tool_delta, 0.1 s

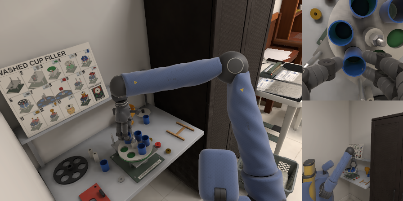R -190 688 779, -2 100 0, -20 -1 -98, 30, tips 0 -27 176, 15 25 177, -15 27 178. Base. Camera 838, -5 54 84, 100 10 0

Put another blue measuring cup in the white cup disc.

R501500506500500500485t500513496i500491497m500489497 B500500500
